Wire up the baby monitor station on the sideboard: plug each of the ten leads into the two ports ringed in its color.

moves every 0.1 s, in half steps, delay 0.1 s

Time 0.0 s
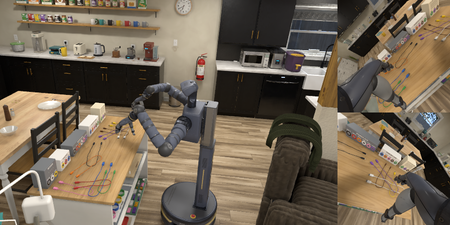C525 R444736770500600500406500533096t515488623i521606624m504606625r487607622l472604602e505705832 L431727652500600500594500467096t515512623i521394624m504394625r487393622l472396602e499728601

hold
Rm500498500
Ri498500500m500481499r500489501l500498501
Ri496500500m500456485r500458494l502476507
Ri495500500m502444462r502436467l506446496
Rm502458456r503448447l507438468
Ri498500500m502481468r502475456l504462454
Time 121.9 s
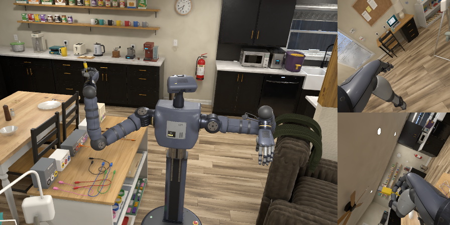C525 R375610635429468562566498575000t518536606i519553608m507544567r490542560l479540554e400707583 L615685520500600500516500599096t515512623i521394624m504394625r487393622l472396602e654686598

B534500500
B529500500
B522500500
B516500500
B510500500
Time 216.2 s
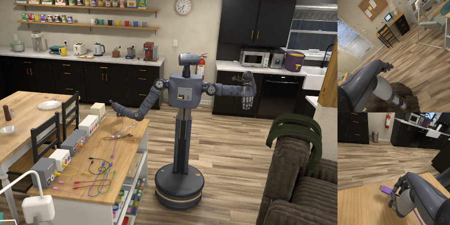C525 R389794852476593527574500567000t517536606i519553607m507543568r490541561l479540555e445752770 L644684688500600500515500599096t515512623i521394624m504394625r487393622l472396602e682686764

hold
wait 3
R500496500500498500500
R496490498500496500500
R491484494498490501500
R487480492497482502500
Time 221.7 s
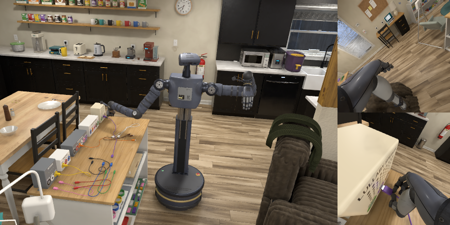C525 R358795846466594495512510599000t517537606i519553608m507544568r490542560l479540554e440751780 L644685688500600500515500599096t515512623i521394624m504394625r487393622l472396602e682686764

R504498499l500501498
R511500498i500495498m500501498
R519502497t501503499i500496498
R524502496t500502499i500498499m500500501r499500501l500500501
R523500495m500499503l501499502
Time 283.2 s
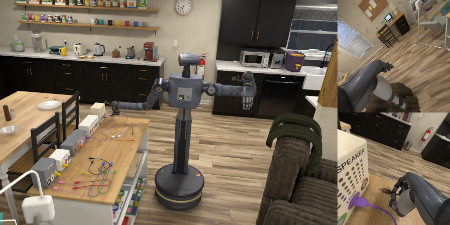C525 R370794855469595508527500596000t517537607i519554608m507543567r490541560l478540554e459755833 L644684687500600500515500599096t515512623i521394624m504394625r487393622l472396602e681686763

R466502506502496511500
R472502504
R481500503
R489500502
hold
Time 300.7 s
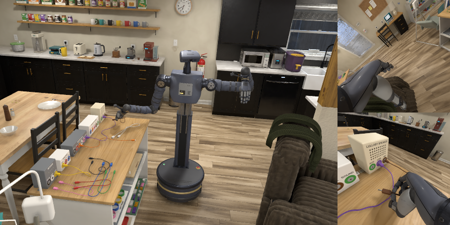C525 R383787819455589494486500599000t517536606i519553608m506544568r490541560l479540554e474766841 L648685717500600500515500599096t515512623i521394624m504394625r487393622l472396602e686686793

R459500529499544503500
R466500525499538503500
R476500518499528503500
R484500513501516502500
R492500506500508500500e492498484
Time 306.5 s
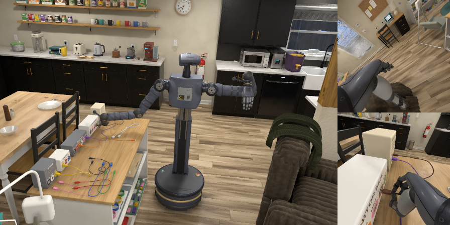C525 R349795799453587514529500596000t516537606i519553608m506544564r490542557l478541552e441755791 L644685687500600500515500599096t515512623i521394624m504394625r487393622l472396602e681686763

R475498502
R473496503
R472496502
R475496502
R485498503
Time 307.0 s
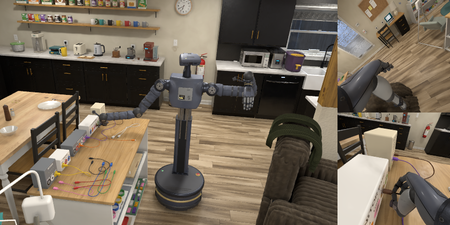C525 R348795799454587515529500596000t516538606i519554607m506545563r490543556l478542551e439753790 L645685687499600500515500599096t515512623i521394624m504394625r487393622l472396602e681686763

R498498504
R504498502
R506500501
R506500501
Rt502507496i501493496r500500499
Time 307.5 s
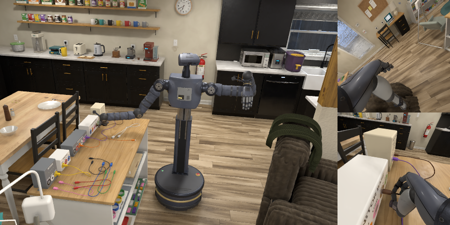C525 R349795800452587514529500596000t516537606i519553608m506545563r490543556l478542551e441755791 L644684687500600500515500599096t515512623i521394624m504394625r487393622l472396602e681686763

Rt502508496i502492496
Rt502509495i502491495
Rt502510495
R499498498t501506496i498495495m500499502r500499502l501499501
R499500496t501499499i499505498m500498507r500498506l501498505
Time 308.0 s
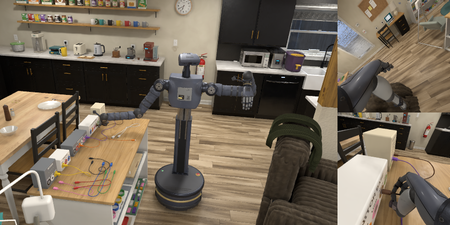C525 R349795800453587514529500596000t517537607i519552608m506545563r490543556l478542551e441755791 L644684687500600500515500599096t515512623i521394624m504394625r487393622l472396602e681686763

Rt501494501i499510499m500499506
Rt501493500i499510500m500499508r500499508
R503494501i499508501r500499505l500500502
R507488503t500498500i500503501m500500505r500499503l500500502
R514478500r500500501
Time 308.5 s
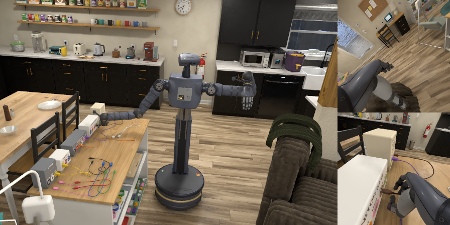C525 R349794799453587514529500596008t518530606i518564608m506543573r490540565l478540557e441755791 L644685687500600500515500599096t515512623i521394624m504394625r487393622l472396602e681686763

R523468495i500499500l500500502e513510513
R535462491499496498500
R544460487499490498500
R547466484499478496500l500499501
R546476479497466492500
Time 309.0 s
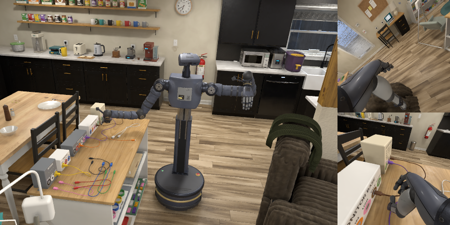C525 R358785797453587511524500597008t518530607i518563608m506543574r490540566l478540559e447759794 L644684687500600500515500599096t515512623i521394624m504394625r487393622l472396602e681686763

R542490477498454489500
R537498476497444488500l501500500
R533502474497438488500e541512559
R532502472497438488500e536506562
R533502471498438487500e534502559
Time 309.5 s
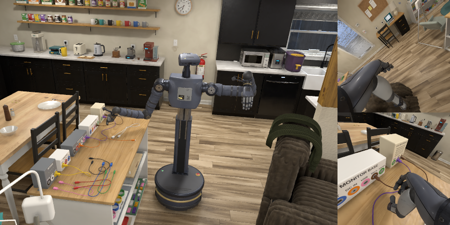C525 R368784790462592488476502597008t518530607i518563608m506543574r490540566l479539559e459764806 L644685687500600500515500599096t515512623i521394624m504394625r487393622l472396602e681686763

R535500470499438488500e530498557
R536500471501438490500e526494557
R536500471501438490500e520490556
R537500469501438490500e516486554
R538500467501438490500e511482553
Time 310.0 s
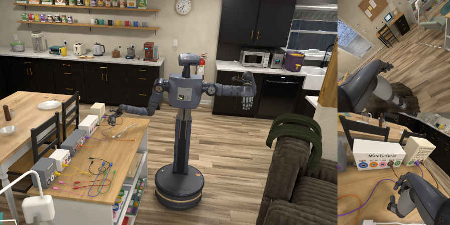C525 R379784781483595473428507569008t518530607i518563608m506543574r490540566l479539559e466763821 L644685687500600500515500599096t515512623i521394624m504394625r487393622l472396602e681686763

R538500467502438492500e505478552
R537500466500436493500
R539500465500436493500
R539500465501436494500
R539502465499436496500
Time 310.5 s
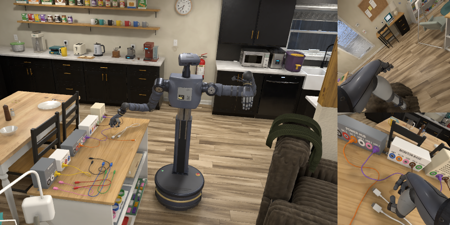C525 R390784772507596472402512518008t518530607i518563608m506543574r490540566l479539559e467758835 L644684687500600500515500599096t515512623i521394624m504394625r487393622l472396602e681686763

R539500465498436497500
R541500464497436495500
R541502464495436496500
R541504464494436499500
R541504464494436499500
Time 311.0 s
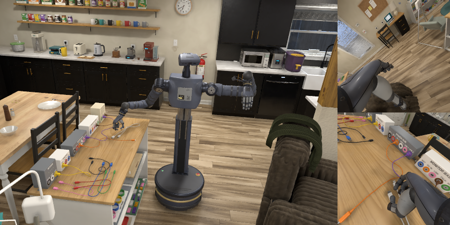C525 R402784763524595480410515460008t518530607i518563608m506543574r490540566l479539559e463750843 L644684687500600500515500599096t515512623i521394624m504394625r487393622l472396602e681686763

R541504464494436499500
R542506465493438500500
R541510468490438499500
R540514469490438499500
R537522473488438501500
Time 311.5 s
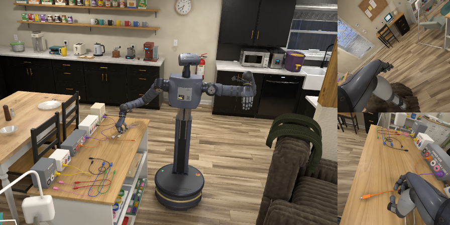C525 R414786754533594491447511416008t518530607i518563608m506543574r490540566l479539559e454744846 L644684687500600500515500599096t515512623i521394624m504394625r487393622l472396602e681686763

R537526476487440499500
R533526481487446499500
R528524484490454499500
R519518490493468500500
R512510492496480501500
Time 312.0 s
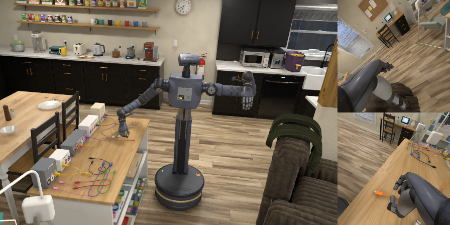C525 R422793749536593499493502400008t518530607i518563608m506543574r490540566l479539559e446743841 L644684687500600500515500599096t515512623i521394624m504394625r487393622l472396602e681686763

hold
R502500499500496500500
hold
R500500500
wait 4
R503508501
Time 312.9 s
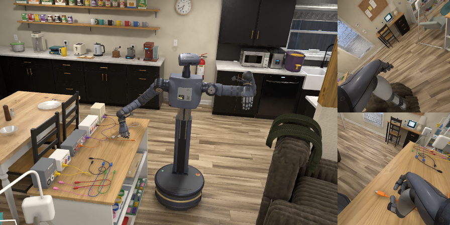C525 R424794748536593501499501400008t518530607i518563608m506543574r490540566l479539559e445743839 L644684687500600500515500599096t515512623i521394624m504394625r487393622l472396602e681686763

R507516500
R512524499500498500500
R513530501
R512530499500498500500
R512526499
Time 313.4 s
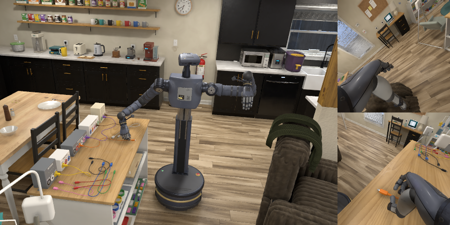C525 R426799748536593501500501400008t518530607i518563608m506543574r490540566l479539559e447745838 L644684687500600500515500599096t515512623i521394624m504394625r487393622l472396602e681686763

R507522500
R506518501
R504512499
R503506501
R503504501
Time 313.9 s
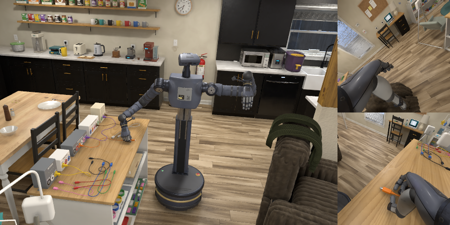C525 R428804748536593501501501400008t518530606i518563608m506543574r490540566l479539559e448746838 L644684687500600500515500599096t515512623i521394624m504394625r487393622l472396602e681686763

Rt500504500i500496500
Rt500505500
Ri501495500
Ri501496500
Ri500496500
Rt499502500i500496500
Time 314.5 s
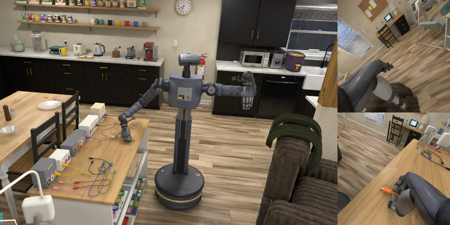C525 R428804748536593501501501400001t518535606i519558607m506543574r490540566l479539559e448746838 L644685687500600500515500599096t515512623i521394624m504394625r487393622l472396602e681686763

Ri500496500
Rt499498500i500498500
Rt500500499m500500499
Rt500503498i500498498m500500497r500500497l500500497
Rt500503499
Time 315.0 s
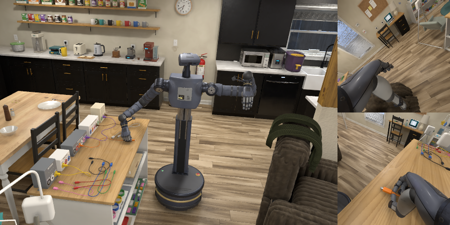C525 R428804748536593501501501400000t518535606i519555607m506543574r490540566l479539559e448746838 L644685687500600500515500599096t515512623i521394624m504394625r487393622l472396602e681686763

R499500503t500503499i500497499m500500497
R498496501m500500497r500500497l500500498
R500492500t500502500i500498500m500500497l500501498
R500488500m500500497r500500497l500501498
R500482500r499501498
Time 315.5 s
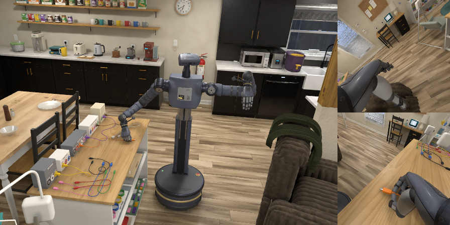C525 R428803748536593501501501400000t518536605i519554607m507544569r491540561l479540555e448746838 L644684687500600500515500599096t515512623i521394624m504394625r487393622l472396602e681686763

R500476500r499501499
R500472500
R500472500
R500476500
R500480500
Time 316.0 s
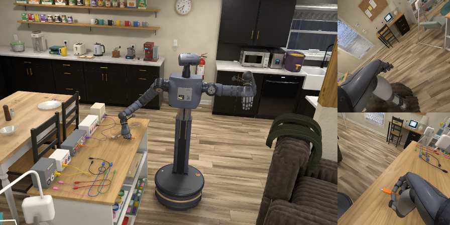C525 R428797748536593501501501400000t518536606i519554607m507544568r490541560l478540554e447744840 L644684687500600500515500599096t515512623i521394624m504394625r487393622l472396602e681686763

R500488500
R500494500
hold
hold
hold
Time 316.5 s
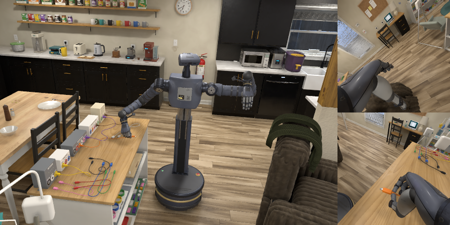C525 R428794748536593501501501400000t518536606i519554607m507544568r490541560l478540554e447743840 L644684687500600500515500599096t515512623i521394624m504394625r487393622l472396602e681686763

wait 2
R497496502
R492488506500504500500
R486480512500510500500
R482474517500516500500
R477474520500524500500
R474476519500532500500
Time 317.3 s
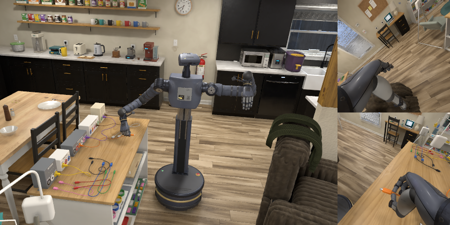C525 R425790750536593499494501400000t518536606i519554607m507544568r490541560l478540554e448742843 L644684687500600500515500599096t515512623i521394624m504394625r487393622l472396602e681686763

R474486519500542500500
R476492521500548500500
R477498523498550501500
R478500522498552501500
R476500521500554500500
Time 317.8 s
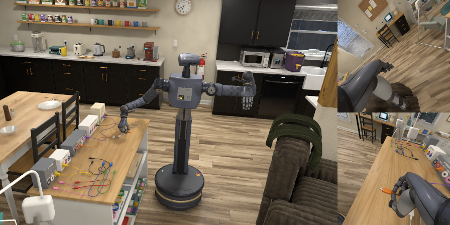C525 R418787755533593485457501410000t517536606i519554607m507544568r490541560l478540554e458743849 L644684687500600500515500599096t515512623i521394624m504394625r487393622l472396602e681686763

R474500522500554500500
R470500524500552500500
R470500524500552500500
R470500527500554500500
R470500527500554500500e536516489
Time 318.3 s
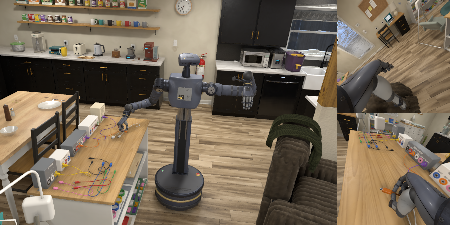C525 R411787761522593471419500441000t517536606i519554607m507544568r490541560l478540554e473749849 L644684687500600500515500599096t515512623i521394624m504394625r487393622l472396602e681686763

R470500527500554500500i500498499e519504500
R469500525500554500500e509502499
R469502525500554500500e507508493
R468500524501552502500r500500501e511520476
R469500525501552502500e519534456
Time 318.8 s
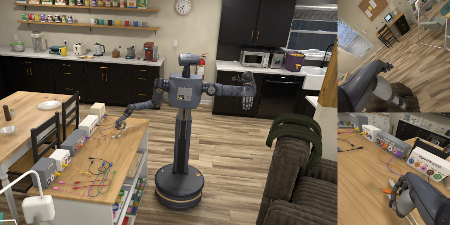C525 R402787768505593464401500486000t517536606i519554607m507544568r490541560l478540554e479752847 L644684687500600500515500599096t515512623i521394624m504394625r487393622l472396602e681686763

R469500525500554500500e522540442
R470500524500554500500e516540437
R470502524500554500500t500503499i500497499r500501499
R469500525500554500500m500501499l500500499
R468500524502554499500t501504498i501496498m500501498r500501498
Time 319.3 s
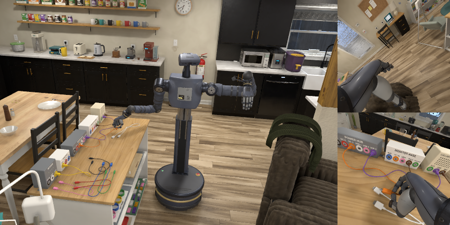C525 R393787774487593465406500535000t517536606i519554608m507544568r490541560l478540554e483761833 L644685687500600500515500599096t515512623i521394624m504394625r487393622l472396602e681686763

R468500524503554501500t501505498m500500497r500501498l500501498
R468500524501552502500i501496498m500500497r500501497e478518438
R468500524501552502500l500501498e472514439
R468500524500554500500t500504498e467510436
R468500524500554500500l501500500e463506436
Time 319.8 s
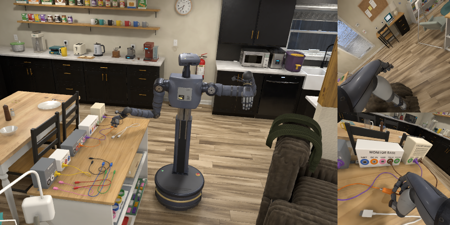C525 R384787781472593476434500575000t518537606i519553608m507544564r490543557l478541552e479767816 L644685687500600500515500599096t515512623i521394624m504394625r487393622l472396602e681686763

R468500524501554502500
R468500524503554501500t500502499i500498499m500500501r500500501
R468500524502552499500m500500502r500499502l500499502
R467500522500552500500m500500503r500499503
R467500522500552500500l500499502e445484453
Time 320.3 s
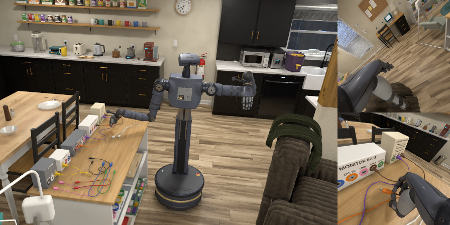C525 R375787788464593492478499597000t517537606i519554608m507544565r490542558l479541552e468768799 L644685687500600500515500599096t515512623i521394624m504394625r487393622l472396602e681686763

R470500520500548500500
R474500519500540500500
R483500514501528502500
R489500509501518502500m500500501r500500501e481488474
R495500503500510500500
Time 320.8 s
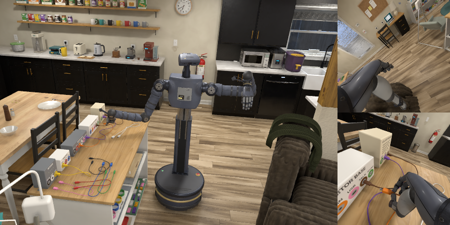C525 R368787794463593507517500599000t517537606i519554608m507544567r490542560l478540554e456763788 L644684687500600500515500599096t515512623i521394624m504394625r487393622l472396602e681686763

hold
R500500500
hold
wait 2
B504500500
B516500500
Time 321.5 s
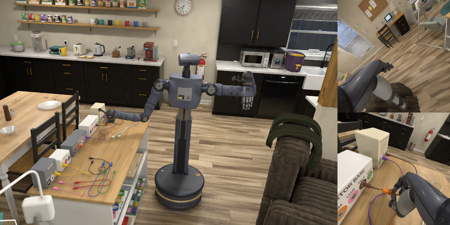C525 R367787794463593508521500598000t517537606i519554608m507544567r490541561l478540554e455762786 L644684687500600500515500599096t515512623i521394624m504394625r487393622l472396602e681686763

B532500500
B542500500
B542500501
B533500501
B516500500
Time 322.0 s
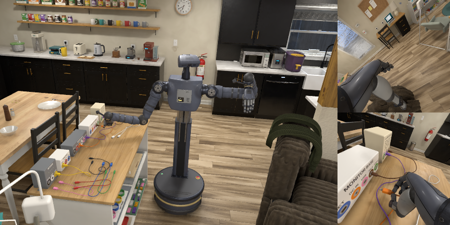C525 R364787778463593508521499598000t517537606i519554608m507544567r490541561l478540554e453762770 L641685670500600500515500599096t515512623i521394624m504394625r487393622l472396602e679686748

hold
hold
hold
hold
hold
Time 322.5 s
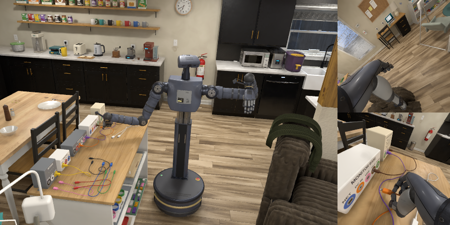C525 R364787776463593508521500598000t517537606i519554608m507544567r490541561l478540554e452762766 L641684669500600499515501599096t515512623i521394624m504394625r487393622l472396602e678686744

hold
hold
hold
hold
hold
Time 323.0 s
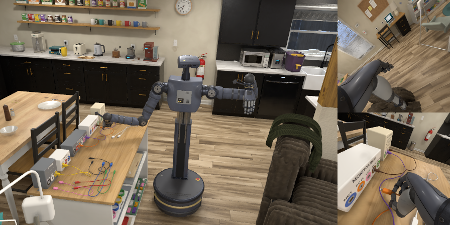C525 R364787775463593508521500598000t517537606i519554608m507544567r490541561l478540554e452762766 L641684668500600500515500599096t515512623i521394624m504394625r487393622l472396602e678686744

hold
hold
hold
R492508503501500502500
R483516504501500504500
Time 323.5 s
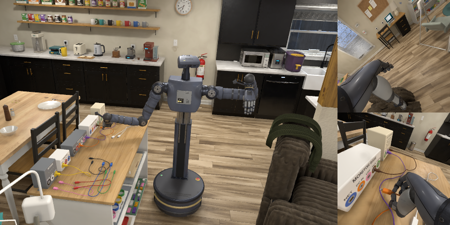C525 R364787775463593508521500598000t517537606i519554608m507544567r490541561l478540554e452762766 L641684668500600500515500599096t515512623i521394624m504394625r487393622l472396602e678686744

R473524503501502504500
R466530506502502506500
R464528507502500506500
R467524508501500504500
R468512507
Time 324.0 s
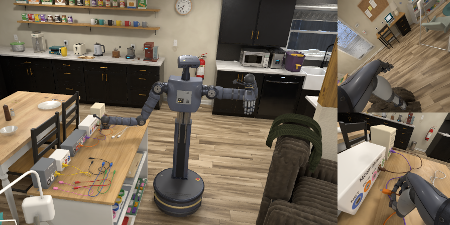C525 R357793776459591510522499598000t517537606i519554608m507544567r490541561l478540554e448760766 L641684667500600500515500599096t515512623i521394624m504394625r487393622l472396602e678686744

R473504506499500503500
R479500504
R487500502
R491500501
hold
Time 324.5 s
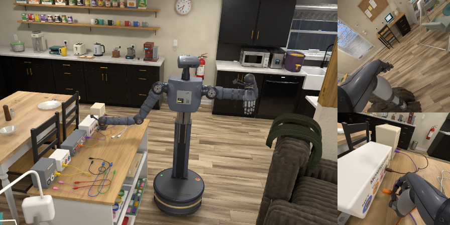C525 R350795777458590510522500598000t517537606i519554608m507544567r490541561l478540554e443757766 L641684668500600500515500599096t515512623i521394624m504394625r487393622l472396602e678686744

hold
hold
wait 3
R507500500502500506500
R513500498503498512500
R512500499503498515500
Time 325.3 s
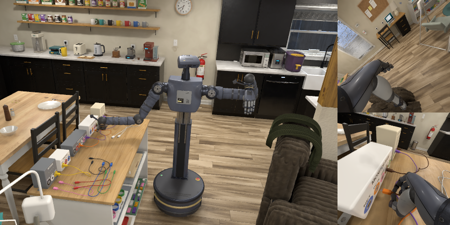C525 R350795777456589510522500598000t517537606i519554608m507544567r490541561l478540554e444758766 L641684668500600500515500599096t515512623i521394624m504394625r487393622l472396602e678686744

R504498502503498515500
R494500502
R489502502
R489500502
hold
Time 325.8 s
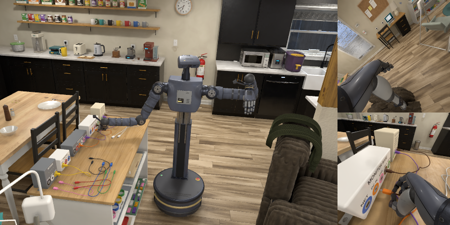C525 R350795777448585511520500598000t517537606i519554608m507544567r490541561l478540554e448760767 L641684668500600500515500599096t515512623i521394624m504394625r487393622l472396602e678686744

hold
hold
R500500500
hold
hold
hold
